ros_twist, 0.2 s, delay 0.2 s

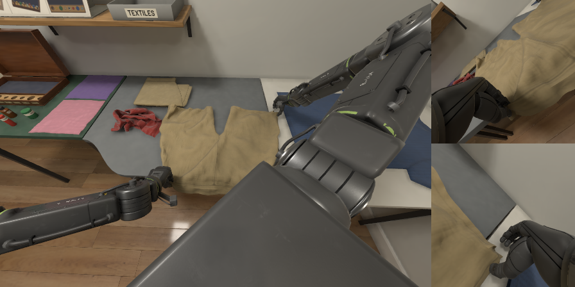R 330 -669 24, 4 -3 -100, 79 -61 5, 43, tips 12 11 104, 18 67 105, 3 66 105, -11 67 102, -23 68 92. L 363 -49 21, 3 -3 -100, -73 68 -5, 0, tips 12 -31 105, 19 -44 106, 3 -43 107, -11 -38 102, -23 -40 92. Base. Head -41 54. Camera 107 -50 535, 44 -38 -81, -66 -75 0

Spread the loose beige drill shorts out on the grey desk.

right_twist: {linear: {x: 0.000, y: 0.000, z: 0.000}, angular: {x: 0.00, y: 0.00, z: 0.00}}
right_gripper: {position: 0.043}
right_thumb: {thumb_x: 0.000, thumb_y: 0.000, thumb_z: 0.000}
right_index: {index_x: 0.000, index_y: 0.000, index_z: 0.000}
right_middle: {middle_x: 0.000, middle_y: 0.000, middle_z: 0.000}
right_ring: {ring_x: 0.000, ring_y: 0.000, ring_z: 0.000}
right_little: {little_x: 0.000, little_y: 0.000, little_z: 0.000}
left_twist: {linear: {x: 0.000, y: 0.000, z: 0.000}, angular: {x: 0.00, y: 0.00, z: 0.00}}
left_gripper: {position: 0.000}
left_thumb: {thumb_x: 0.000, thumb_y: 0.000, thumb_z: 0.000}
left_index: {index_x: 0.000, index_y: 0.000, index_z: 0.000}
left_middle: {middle_x: 0.000, middle_y: 0.000, middle_z: 0.000}
left_ring: {ring_x: 0.000, ring_y: 0.000, ring_z: 0.000}
left_little: {little_x: 0.000, little_y: 0.000, little_z: 0.000}
cmd_vel: {linear: {x: 0.000, y: 0.000}, angular: {z: 0.00}}
head: {pan: 0.00, tilt: 0.00}
